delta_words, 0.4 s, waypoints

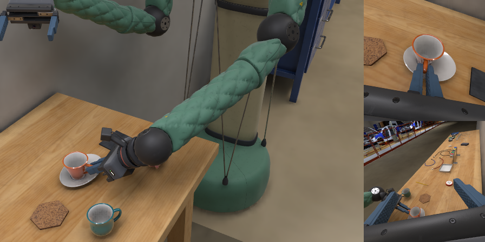R -373 420 909, 7 26 -96, -100 -1 -8, 110. L -208 717 752, -77 59 25, 32 0 95, 8. Camera 767, 2 60 80, 100 -3 0

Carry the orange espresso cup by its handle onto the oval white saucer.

R right 0 tipaway 0 L right 0 tipaway 0 open 21
